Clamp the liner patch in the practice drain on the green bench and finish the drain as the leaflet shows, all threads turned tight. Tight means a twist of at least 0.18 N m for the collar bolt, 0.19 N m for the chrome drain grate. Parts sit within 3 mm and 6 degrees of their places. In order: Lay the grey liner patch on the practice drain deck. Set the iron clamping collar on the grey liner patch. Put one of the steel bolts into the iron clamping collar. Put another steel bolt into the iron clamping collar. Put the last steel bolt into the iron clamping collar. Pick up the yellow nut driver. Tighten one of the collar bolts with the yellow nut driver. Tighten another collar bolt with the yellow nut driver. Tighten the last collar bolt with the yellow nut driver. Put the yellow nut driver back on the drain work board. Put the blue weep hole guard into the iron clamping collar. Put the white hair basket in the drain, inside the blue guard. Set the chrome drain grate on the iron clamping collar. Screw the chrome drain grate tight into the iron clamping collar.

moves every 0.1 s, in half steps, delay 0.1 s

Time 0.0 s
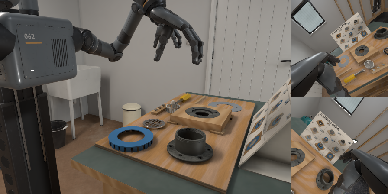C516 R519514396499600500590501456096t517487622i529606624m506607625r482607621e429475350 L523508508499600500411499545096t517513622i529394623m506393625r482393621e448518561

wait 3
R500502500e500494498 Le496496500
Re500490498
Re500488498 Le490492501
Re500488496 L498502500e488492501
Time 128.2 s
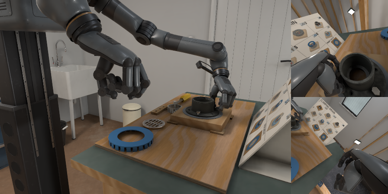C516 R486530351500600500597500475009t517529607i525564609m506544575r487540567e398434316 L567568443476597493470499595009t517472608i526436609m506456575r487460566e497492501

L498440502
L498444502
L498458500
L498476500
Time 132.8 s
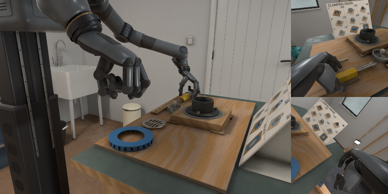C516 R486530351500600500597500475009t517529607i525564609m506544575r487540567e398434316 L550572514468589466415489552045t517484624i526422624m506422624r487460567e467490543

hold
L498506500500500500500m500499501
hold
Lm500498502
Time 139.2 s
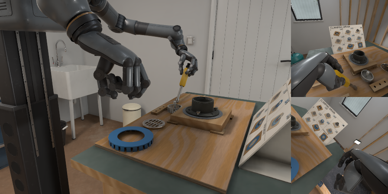C516 R486530351500600500597500475009t517529607i525564609m506544575r487540567e398434316 L547538508472584453414500552016t517470623i525442623m506432625r486457557e456475555

L512404475507486507500e506428521
L527404450513476511500e525408514
L539426429517468516500e546400500
L550454416519460516500e568404484
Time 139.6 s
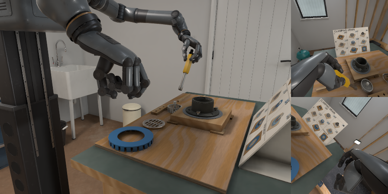C516 R486530351500600500597500475009t517529607i525564609m506544575r487540567e398434316 L552520498472586457408489537016t517470623i525442623m506432625r486457557e462457558

Re500502500 L552484416520456518500e569458472
L556494415520454518500e570538462
L561494407521452516500e578602443
L563496403523450516500e590612416
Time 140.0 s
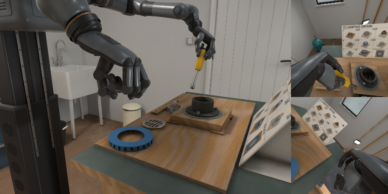C516 R486530351500600500597500475009t517529607i525564609m506544575r487540567e398434316 L564518480474588461404473503016t517470623i525442623m506432625r486457557e477461549

L566496396524446518500e605584387
L562504395524450518500
L548524410521460514500t501480493i500504499m500517493
L534542433515470509500
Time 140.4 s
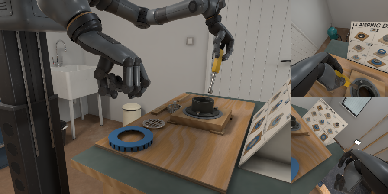C516 R486530351500600500597500475009t517529607i525564609m506544575r487540567e398434316 L577520460475591467413464466016t517470623i525442623m506432625r486457557e497474526

L520546458510480505500
L510538477506488503500
L503520492
hold
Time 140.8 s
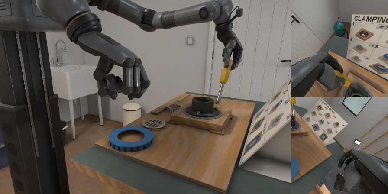C516 R486530351500600500597500475009t517529607i525564609m506544575r487540567e398434316 L580528454475592469419463455016t517470623i525442623m506432625r486457557e501477516

L498498498500500500500
hold
hold
hold
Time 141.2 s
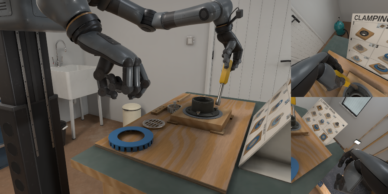C516 R486530351500600500597500475009t517529607i525564609m506544575r487540567e398434316 L580528454476592469419463455016t517470623i525442623m506432625r486457557e501477516

hold
L500502498
L499506494502500502500
L497506492
L497506492500500502500t501481494
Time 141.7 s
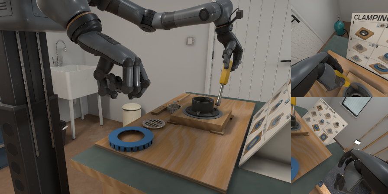C516 R486530351500600500597500475009t517529607i525564609m506544575r487540567e398434316 L580529453475592470419463455016t517470623i525442623m506432625r486457557e501478514

L497506494500502502500
L497504494502502502500
hold
hold
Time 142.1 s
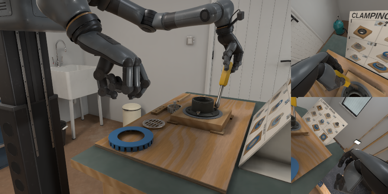C516 R486530351500600500597500475009t517529607i525564609m506544575r487540567e398434316 L579530452473592470419462455016t517470623i525442623m506432625r486457557e502478513

hold
L504496504
L507492509
L509496509
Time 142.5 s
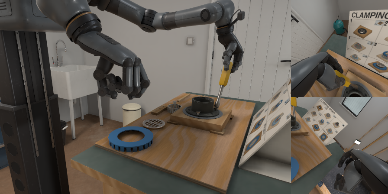C516 R486530351500600500597500475009t517529607i525564609m506544575r487540567e398434316 L580529453473592471419462455016t517470623i525442623m506432625r486457557e502478513

L507504509
L502508504498506498500
L496508498496510498500
L495502493496506500500
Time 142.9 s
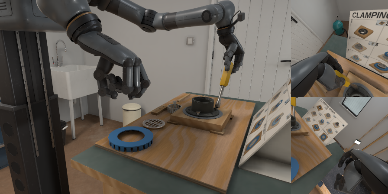C516 R486530351500600500597500475009t517529607i525564609m506544575r487540567e398434316 L581531454473592471418462458016t517470623i525442623m506432625r486457557e502478514

L492498495496502502500
L490496501496502502500
L489498505496504502500
L500498496496504502500
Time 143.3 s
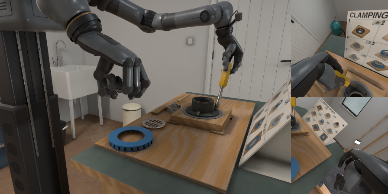C516 R486530351500600500597500475009t517529607i525564609m506544575r487540567e398434316 L579531453472591469417461461016t517470623i524443623m506433625r486457557e501478515

L511498485498504500500
L502494482503504494500
L483492486507502491500
L467490485513496489500
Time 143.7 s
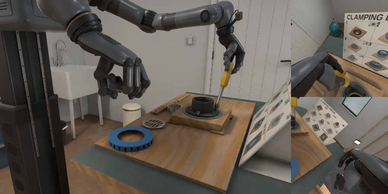C516 R486530351500600500597500475009t517529607i525564609m506544575r487540567e398434316 L579530450474592471414464463016t517470624i524443623m506433624r486457557e501479515

L462488478519490488500
L471492467523482488500
L481494462521482488500
L479496464515508485500
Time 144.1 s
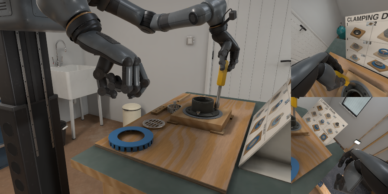C516 R486530351500600500597500475009t517529607i525564609m506544575r487540567e398434316 L574528446484597482416477451016t517471624i524443623m506433624r486457557e501479513

L474500474510534483500e494494524
L477500486509520487500
L482500494511492491500
L489502491511486491500
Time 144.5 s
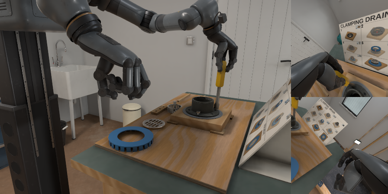C516 R486530351500600500597500475009t517529607i525564609m506544575r487540567e398434316 L569528442494600493410492458016t517471624i524443623m506433624r486457557e502480511

L493504487511494489500
L495504489511500491500
L495502493511500491500
Li500502499
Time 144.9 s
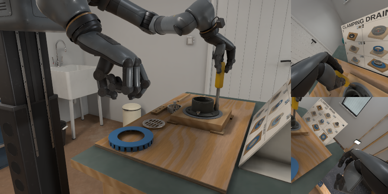C516 R486530350500600500597500475009t517529607i525564609m506544575r487540567e398434316 L568529439502600502410502456016t517471624i524443623m506433624r486457557e502481508

hold
hold
hold
hold
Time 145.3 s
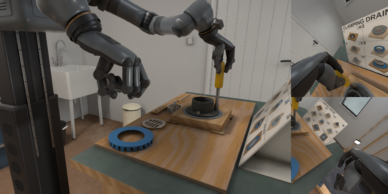C516 R486530351500600500597500475009t517529607i525564609m506544575r487540567e398434316 L568529440503600502411503455016t517470624i524443623m506433625r486457557e503481508

hold
L498498500502516498500
L496500500502536498500
L494502501500570500500
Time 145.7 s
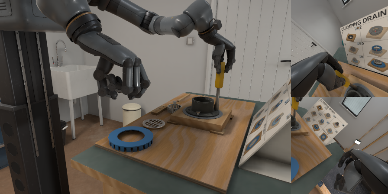C516 R486530351500600500597500475009t517529607i525564609m506544575r487540567e398434316 L568529439503600503407504463016t517470624i524442623m506433625r486457557e502480509

L490502503500600500500e478456590
L488502505502616500500e476440590
L488504505502618500500e479438570
L492504503500600500500e490440543
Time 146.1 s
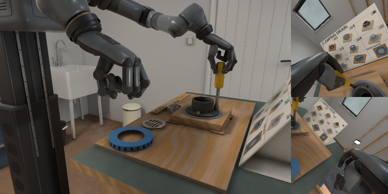C516 R486530351500600500597500475009t517529607i525564609m506544575r487540567e398434316 L566529440504600501406503534016t517470623i525442623m506433625r486457557e498472525

L496502504498584500500e500440524
L496504504500576500500
L495504506500572502500
L497504508500570502500t501479493i500504499m500517492
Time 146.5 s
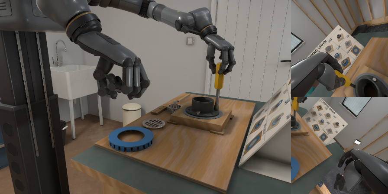C516 R486530351500600500597500475009t517529607i525564609m506544575r487540567e398434316 L565530441504600498443503582016t517470623i525442623m506433625r486457557e498460531

L499504508500568500500
L498502504500572500500e515532469
L500502504500588502500e519556450
L499502508500602502500
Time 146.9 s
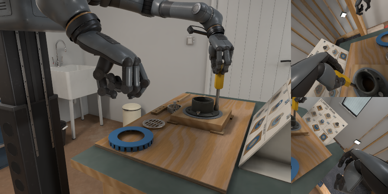C516 R486530351500600500597500475009t517529607i525564609m506544575r487540567e398434316 L565530442503600497492503600016t517470623i524443623m506433624r486457557e501460527

L501502508500610502500
L503500506500612502500
L500500500500576502500
L498500498502530502500
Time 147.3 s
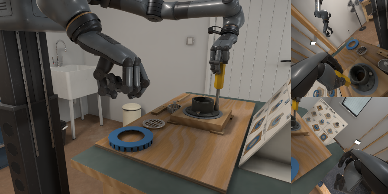C516 R486530351500600500597500475009t517529607i525564609m506544575r487540567e398434316 L566530444499600496565504576016t517470623i524443623m506433624r486457557e509466503

hold
hold
hold
hold
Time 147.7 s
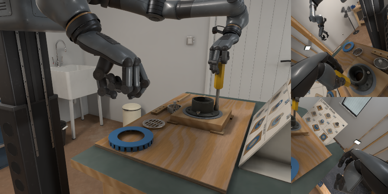C516 R486530351500600500597500475009t517529607i525564609m506544575r487540567e398434316 L565530444499600497567503574016t517470623i524443623m506433624r486457557e510466501

hold
L500502496
hold
hold
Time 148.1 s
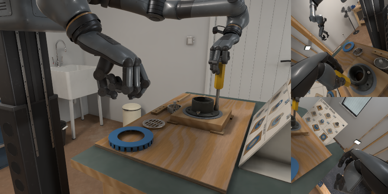C516 R486530351500600500597500475009t517529607i525564609m506544575r487540567e398434316 L565530444499600497567503574016t517470623i524443623m506433624r486457557e510466501

hold
hold
Lt500488497i500502499m500510496
L500502498500496500500t500499500i500501500m500501500
L500502498500492500500t500501500i500499500m500499500
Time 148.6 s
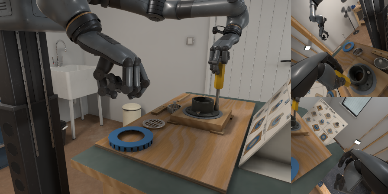C516 R486530351500600500597500475009t517529607i525564609m506544575r487540567e398434316 L565530444499600497567503574016t517470623i524443623m506433624r486457557e510466501

L500504500500486500500t500501500i500498500m500499500
L498506500500472500500t500502500i500497500m500498500e491502537
L498506498500456500500t500502500i500497501m500498500
L498508496500430500500t500506500i501491501m500494500r500501503
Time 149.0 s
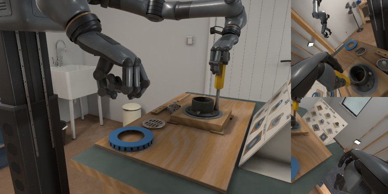C516 R486530351500600500597500475009t517529607i525564609m506544575r487540567e398434316 L565531443499600497554503584021t517473624i525440623m506430625r486457557e508467508

L501508492500408500500i501491501m500496500r500501505e468488587
L501508494502406500500t500503500i501492501m500499500r500501505
L502508496502410500500m500502500r500501506
L503510494500416500500i500498501r500501505
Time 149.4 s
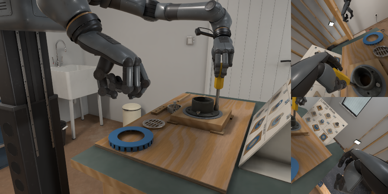C516 R486530351500600500597500475009t517529607i525564609m506544575r487540567e398434316 L566532443500600499502501600033t517478624i526431624m506426625r487459561e503465521

L505510494500422500500i500499500r500501504
L504508496500424500500i500499500m500501500e482512522
L504506496498420498500r500500501
L504504498498418498500
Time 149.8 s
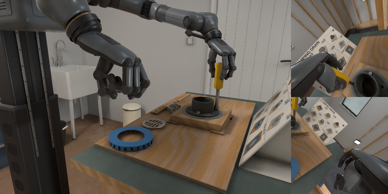C516 R486530351500600500597500475009t517529607i525564609m506544575r487540567e398434316 L566534442499600500446499584033t517478624i526429625m506428625r487460566e499463528

L504500498498412498500
L506500499500404498500
L506500499500398500500
L506498499500394500500e516548435
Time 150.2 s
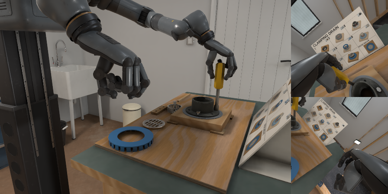C516 R486530351500600500597500475009t517529607i525564609m506544575r487540567e398434316 L566535441500600500406500535032t517478624i526429625m506428625r487460566e497473526

L504498498500392500500
L504498500502394498500
L502500500502394500500
L502500500502394502500e514524393
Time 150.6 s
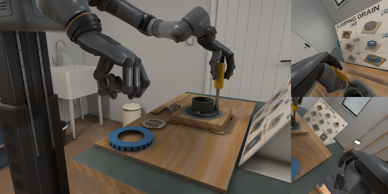C516 R486530351500600500597500475009t517529607i525564609m506544575r487540567e398434316 L568535441500600499409500460032t517478624i526429625m506429625r487460566e500483511

L502498500502408502500
L500498500502446500500
L498500502502482500500
hold
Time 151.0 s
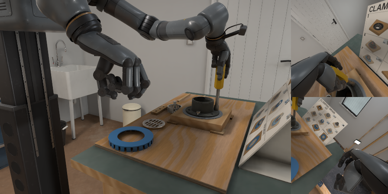C516 R486530350500600500597500475009t517529607i525564609m506544575r487540567e398434316 L568535441500600500450500413032t517478624i526429625m506429625r487460566e502487492

hold
hold
L500500498500502500500t500498500i500501500m500502500
L500500498500506500500t500494500i499505500m500506500
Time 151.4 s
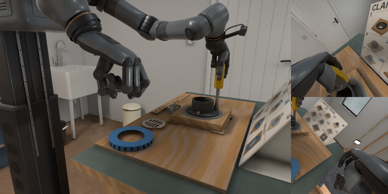C516 R486530351500600500597500475009t517529607i525564609m506544575r487540567e398434316 L568535442500600500450500414032t517478624i526429625m506429625r487460566e502487492

L500500500500514500500
L498500500500528500500t500495500i499505500m500506500
L498500500500560500500t500500499m500501500e496488562
L498502502502592500500t501488496i500505498m500507497r500500499
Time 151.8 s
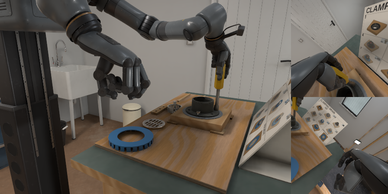C516 R486530351500600500597500475009t517529607i525564609m506544575r487540567e398434316 L568535441500600500436500423023t517474624i525434625m506433626r487460566e502486499

L496500502502606500500t502476492i499510497m500512495r500500497
L496500502500610500500t502470489i499513495m500516493e482460603
L496500500500610500500t502471489i499512496m500517492r500500497
L496500500500610500500t502471489i499512496m500518492r500500497
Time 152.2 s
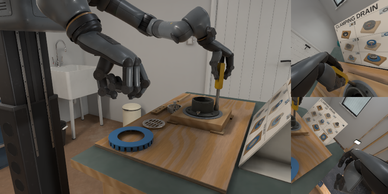C516 R486530351500600500597500475009t517529607i525564609m506544575r487540567e398434316 L567535441500600501401500490018t518470623i525438623m506433625r487460564e498479520

L496502502500610500500t502472489e488442561
L498502502500608500500t501473490i499511497m500517493r500500497
L500502502500596502500t501475491i499510497m500516493r500500497e510432519
L500504504500582502500t501477492i499509497
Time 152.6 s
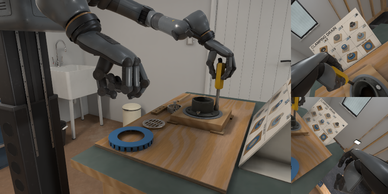C516 R486530351500600500597500475009t517529607i525564609m506544575r487540567e398434316 L566535441500600501423499564017t518470623i525438624m506433625r487460560e498466528

L502504504500574502500t501478492i499508497m500515494r500499498
L502504502500574500500t500479493m500514494r500499498
L502502502500574500500t500480494i500507498
L502502502500578502500r500499499
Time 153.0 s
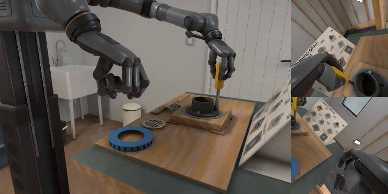C516 R486530351500600500597500475009t517529607i525564609m506544575r487540567e398434316 L566535442501600501467499594018t518470623i525438624m506433625r487459558e501461525

L502502502500590502500r500499499
L502502500500604502500
L502502498500610502500
L502502498500604502500
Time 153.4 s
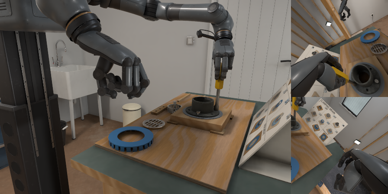C516 R486530351500600500597500475009t517529607i525564609m506544575r487540567e398434316 L567535443501600501534499594018t518470623i525438624m506433625r486458556e508466508

L500500498500566502500t499481494m500513495
L498500496500526500500
Lt498481494
hold
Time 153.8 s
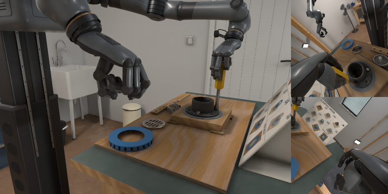C516 R486530350500600500597500475009t517529607i525564609m506544575r487540567e398434316 L567535443500600501568499574018t519470623i525438624m506433625r486457556e511466497

Lt498486495i500505498m500510496
L500502496498498502500t500495499i500502500m500503499
L500502496498496500500t501500500i500499500m500499500
L500502498500492500500t500501500i500498500
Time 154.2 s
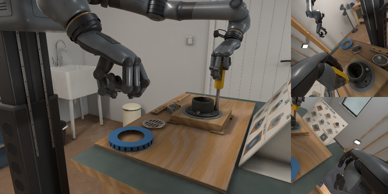C516 R486530351500600500597500475009t517529607i525564609m506544575r487540567e398434316 L567535443500600500567500574019t518471623i525438624m506433625r486457556e511467496

L500502500500486500500t500501500i500498500m500498500
L500502502498472500500t499502500i500497500m500498500
L500502502498456500500t499504500i501494500m500495500r500501502
L498500500500430500500t498505500i501493501m500497500e476494586
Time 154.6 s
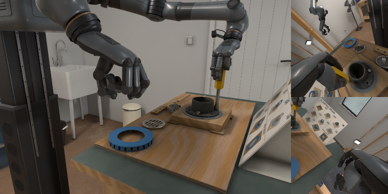C516 R486530351500600500597500475009t517529607i525564609m506544575r487540567e398434316 L567535442500600500554500584025t519474624i525434624m506430625r486458557e509467505

L498498498500408500500r500502507
L496500500498404500500t499502500m500500499r500502507
L496500498498408500500r500501506
L498500498498414500500r500500504
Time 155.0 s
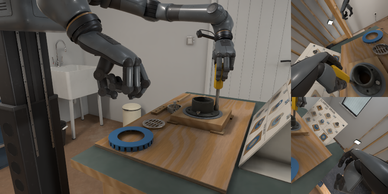C516 R486530351500600500597500475009t517529607i525564609m506544575r487540567e398434316 L567535443500600501493499600033t517478624i526428625m506428625r487460564e502464523

L500500496498422498500
L502500496498426498500
L502500496498424500500
L502500498498418500500
